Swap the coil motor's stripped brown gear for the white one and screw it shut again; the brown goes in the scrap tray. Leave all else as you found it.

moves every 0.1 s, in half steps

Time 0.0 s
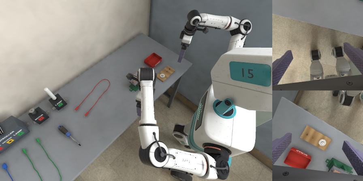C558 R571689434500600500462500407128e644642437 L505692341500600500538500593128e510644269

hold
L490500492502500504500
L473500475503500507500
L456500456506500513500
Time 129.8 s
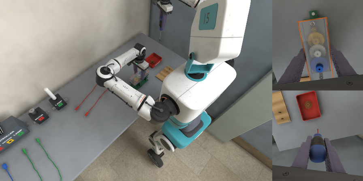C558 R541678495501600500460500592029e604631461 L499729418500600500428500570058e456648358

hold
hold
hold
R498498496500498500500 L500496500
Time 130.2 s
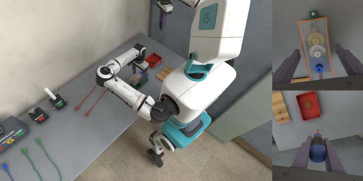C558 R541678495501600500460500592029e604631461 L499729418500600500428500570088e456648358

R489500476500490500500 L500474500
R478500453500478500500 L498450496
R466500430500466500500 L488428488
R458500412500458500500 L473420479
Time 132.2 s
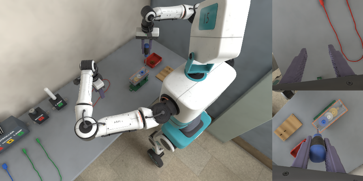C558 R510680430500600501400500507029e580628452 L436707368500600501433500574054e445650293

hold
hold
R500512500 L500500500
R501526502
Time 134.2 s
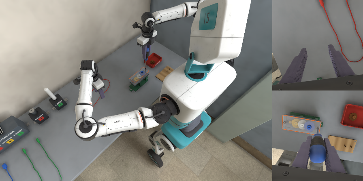C558 R510689430500600499575501566029e583617447 L436707368500600500433500574054e445650293

R500502500502614499500
R498502501502614499500
R498502501500614500500e500468471
R500502500500606500500
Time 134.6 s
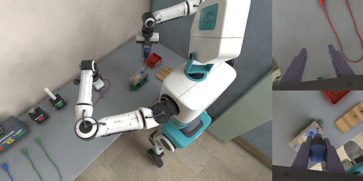C558 R510689430499600499599500484029e584611442 L436707368500600501433500574054e445650293

R500502500500566500500
hold
hold
hold
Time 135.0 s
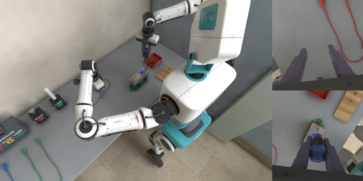C558 R510689430499600499590500456029e584608439 L436707368500600500433500574054e445650293

R500494500500492500500
R500488500500478500500
R498488501500442500500
R498496501500406500500
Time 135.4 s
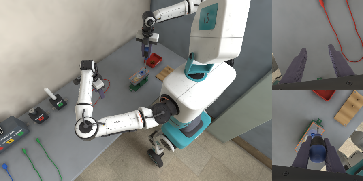C558 R510688430499600499597500477029e584610441 L436707368500600500433500574054e445650293

R500500500500392500500
R500500500500390500500
R500498500500388500500e495524518
R500500500500388500500
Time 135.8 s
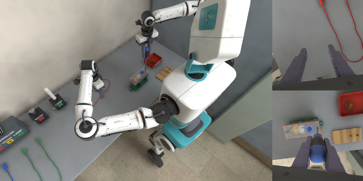C558 R510688430500600499587500549029e583616446 L436707368500600500433500574054e445650293

R500500500500390500500
R500500500500390500500
R500500500498390501500
R499500498498390501500e496520511
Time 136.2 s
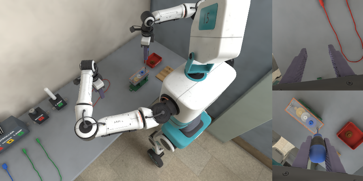C558 R510688430501600500510500599029e582623450 L436707368500600501433500574054e445650293

R500500500500388500500
R500498500500388500500
R502500499500390500500
R500500500500390500500
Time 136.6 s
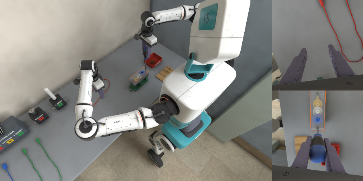C558 R510688430501600501432500573029e581627452 L436707368500600500433500574054e445650293

R500500500500388500500e496516506
R500500500500388500500
R499500498500390500500
R500500500500390500500
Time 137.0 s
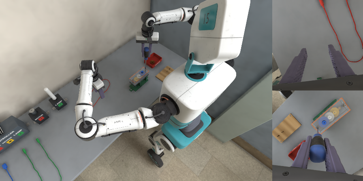C558 R510688430500600501400500496029e580632454 L436707368500600500433500574054e445650293

R500500500499388498500
R500500500499388498500e497512503
R500500500500390500500
R500500500501398502500
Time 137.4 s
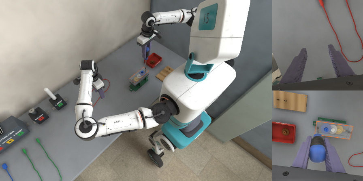C558 R510688430500600501437500422029e580635455 L436707368500600501433500574054e445650293

R500506500500436500500
R500512500502486499500
R500510500502544499500
R500504500500590500500
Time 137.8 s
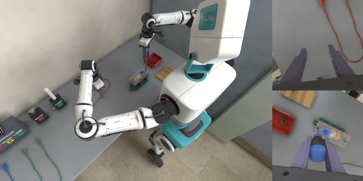C558 R510689430499600501448501415029e579637456 L436707368500600501433500574054e445650293

R500502500500610500500
R500502500500614500500e504478494
R500502500500614500500
R500502500500612500500
